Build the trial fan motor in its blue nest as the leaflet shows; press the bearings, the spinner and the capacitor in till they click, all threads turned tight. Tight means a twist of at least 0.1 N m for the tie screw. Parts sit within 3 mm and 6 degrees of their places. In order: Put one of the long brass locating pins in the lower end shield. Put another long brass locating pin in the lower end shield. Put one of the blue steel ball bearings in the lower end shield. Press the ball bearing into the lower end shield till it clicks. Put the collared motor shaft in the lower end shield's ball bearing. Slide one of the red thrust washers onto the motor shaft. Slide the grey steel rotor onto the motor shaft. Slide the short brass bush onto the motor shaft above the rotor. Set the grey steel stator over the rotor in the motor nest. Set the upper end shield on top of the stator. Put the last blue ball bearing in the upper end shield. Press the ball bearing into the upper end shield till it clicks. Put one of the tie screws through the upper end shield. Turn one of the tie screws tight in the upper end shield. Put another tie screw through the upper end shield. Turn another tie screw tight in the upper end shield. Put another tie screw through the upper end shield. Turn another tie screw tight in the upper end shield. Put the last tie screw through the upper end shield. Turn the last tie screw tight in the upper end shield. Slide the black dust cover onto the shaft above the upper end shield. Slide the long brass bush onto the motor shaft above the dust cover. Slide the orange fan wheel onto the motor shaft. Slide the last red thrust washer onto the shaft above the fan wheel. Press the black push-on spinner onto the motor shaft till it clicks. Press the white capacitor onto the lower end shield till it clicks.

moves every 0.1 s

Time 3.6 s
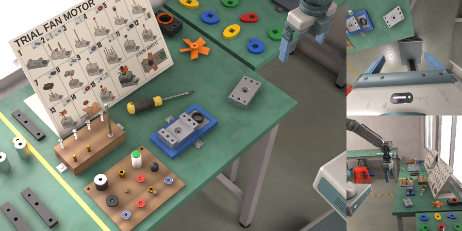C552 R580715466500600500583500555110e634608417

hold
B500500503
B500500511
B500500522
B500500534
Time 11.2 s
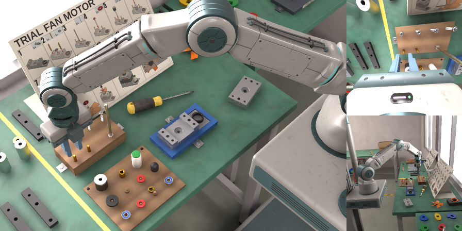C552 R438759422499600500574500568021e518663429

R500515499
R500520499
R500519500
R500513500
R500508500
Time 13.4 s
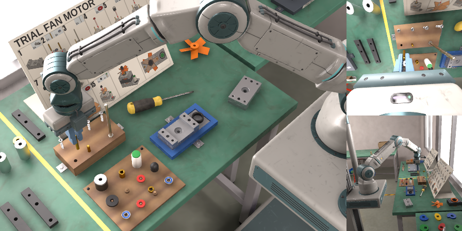C552 R443748424499600500574501568006e524652430

R547503516
R549505516
R550506516
R550505517
R550505517
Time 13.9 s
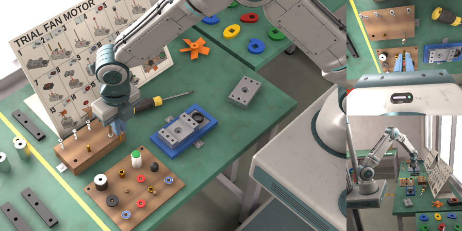C552 R470751432498600500574501567006e538635435

R550505517
R549505516
R545505515e521485509
R535504511e516489508
R523502507
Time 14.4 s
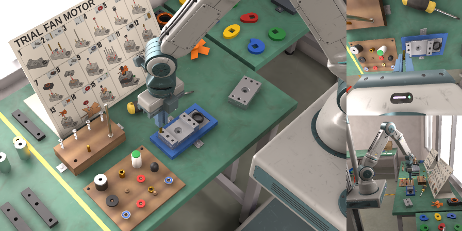C552 R495753440498600500574501567006e550626439

R512501504
hold
hold
hold
hold
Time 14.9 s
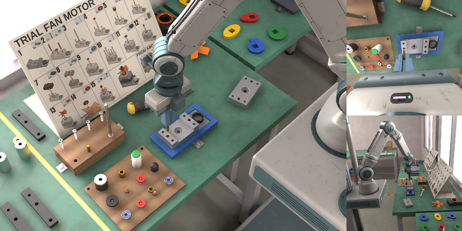C552 R498754441499600500574501567006e552625439

R500502500
R500505500
R500506500500500499500
R500505500
R500505500
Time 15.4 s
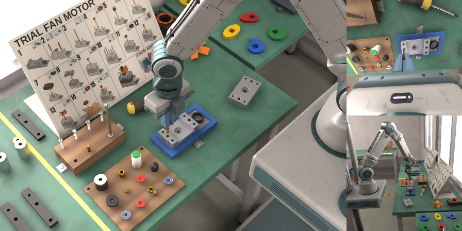C552 R497756441500600500574500567006e550626440

R500506500499500499500
R500506500
R500505501
R500505500
R500506500
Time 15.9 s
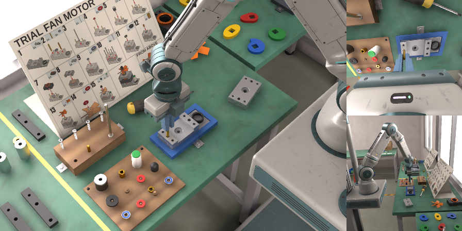C552 R497759441501600499574500568006e547628441

R500506500
R500505500
R500505500
R500506500
R500505500
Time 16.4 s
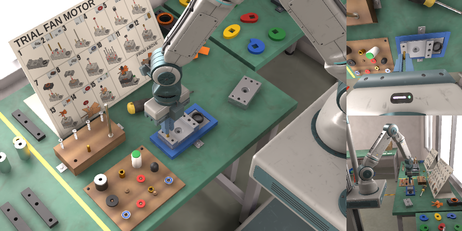C552 R497762441501600499574500568006e545630441

R500500500
hold
hold
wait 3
R500500500500500500511
hold
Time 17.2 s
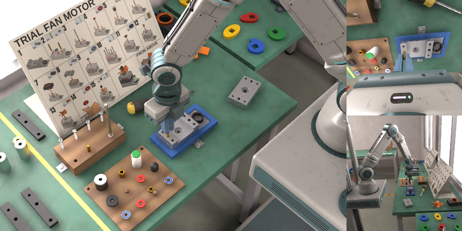C552 R497762441501600499574500567015e545630441

hold
hold
hold
hold
hold
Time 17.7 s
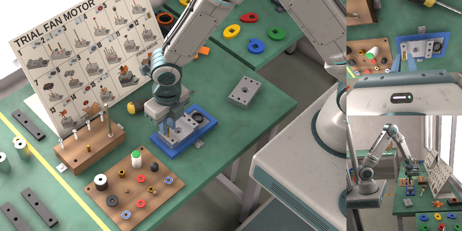C552 R497762441501600499574500567017e545630441

hold
hold
R500491500
R500481500
R500473500
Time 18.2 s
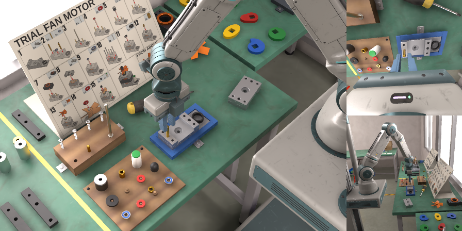C552 R497757441501600499574500567017e548628440

R497470498500499500500
R486475489500495500500
R475482479500490500500
R467489473500487500500
R462492471500486500504
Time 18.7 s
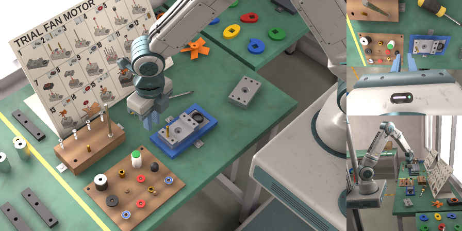C552 R485746431501600499562500578019e550626437

R458494473500486500500
R455497476500485501500
R453499481500484501500
R453502486500483501500
R453508494500482501500
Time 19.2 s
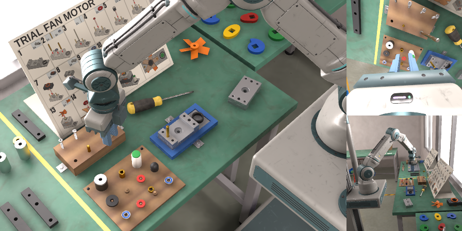C552 R460746421500600500536500593021e535638434

R455515503500482502500
R465524513500487502500
R477529520500492501500
R488525519500495501500
R495518514500497501500
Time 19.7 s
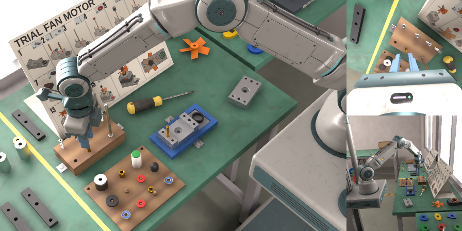C552 R446758429500600500518500598021e523655438

R499509507
hold
hold
R500499500
R500500500
R499507500
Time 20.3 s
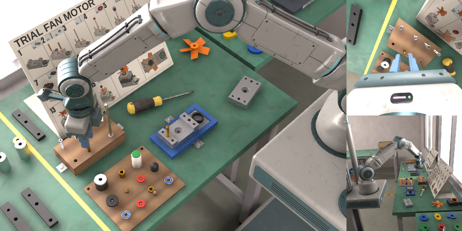C552 R446760430499600500517500598021e523657439

R499514501
R499518501
R500517501
R500512500
R500508500
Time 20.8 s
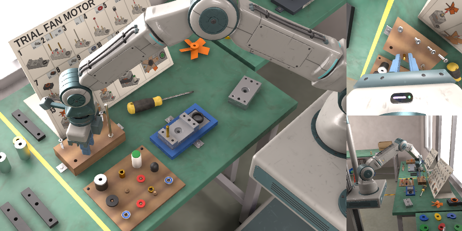C552 R446768430499600500517500598021e520662439

hold
hold
R500499501500500500479
hold
R500500500
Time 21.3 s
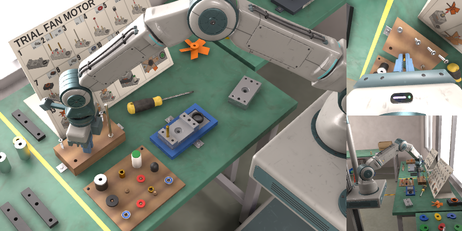C552 R446768430499600500517500598007e520662439

hold
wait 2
R501490500
R501479500
R501465500
R501456500
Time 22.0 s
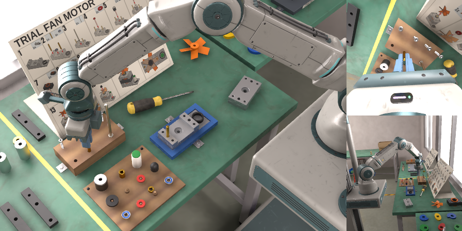C552 R446760430499600500517500598007e522657439

R500449500500500499500
R501448500
R507451503
R515457506e521473506
R529475511e526471510
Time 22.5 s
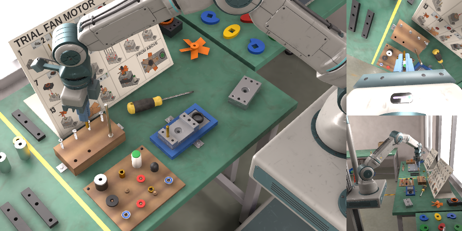C552 R449733431499600500517500598007e531644439

R540496516e529471511
R545511518e528474510
R545518518e525479509
R545521517e522483509
R545521517e521485508
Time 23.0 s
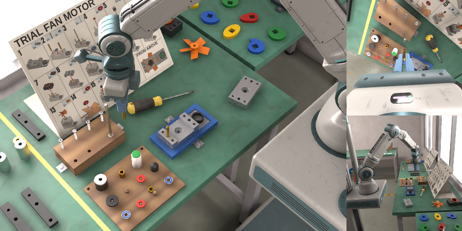C552 R472739440499600500518500598007e546631445

R545520518501500500500e520487507
R545520518e518489507
R545520517
R545520517
R543520517
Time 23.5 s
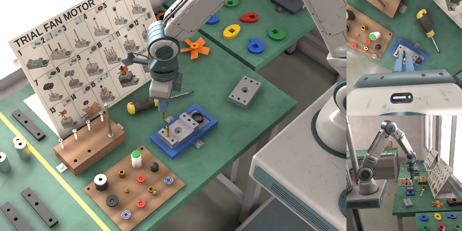C552 R497750449499600500518500598007e556625448

R540518516
R531514512
R521509508
R510505504
hold
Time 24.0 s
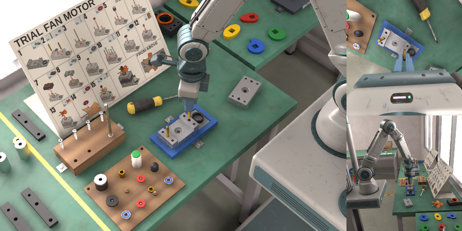C552 R512756454499600500517500598007e559623451

hold
hold
R500501500
R501503500500500501500
R501505500
R501505500500500502500
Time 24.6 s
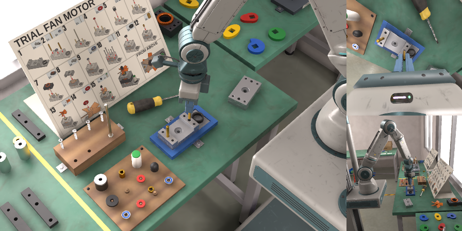C552 R512758454498600500518500598007e558624451

R501505500
R501505500
R500506500
R499506501
R500506500
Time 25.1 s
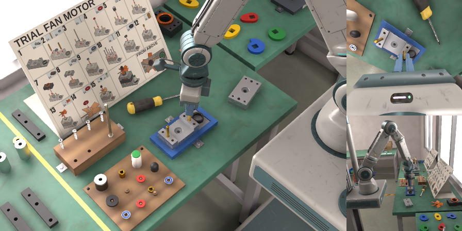C552 R512761454497600500517500598007e556625451

R500505500
R500505500
hold
R500500500
hold
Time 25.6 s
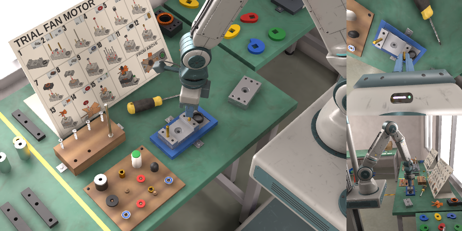C552 R512762454497600501517500598007e555626452

hold
hold
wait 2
R500500501500500500510
hold
hold
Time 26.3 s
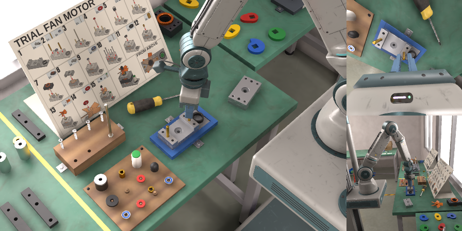C552 R512762455497600501517500598017e555626452

hold
hold
hold
R501492500
R501482500
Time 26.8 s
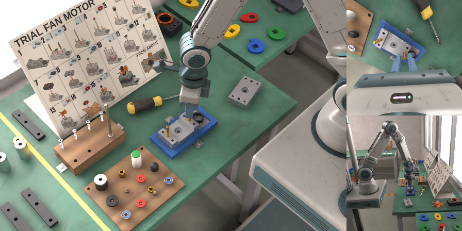C552 R512762455497600501517500598017e556625451

R501473500
R499471498
R497482489
R494497478500500499500
R490510468
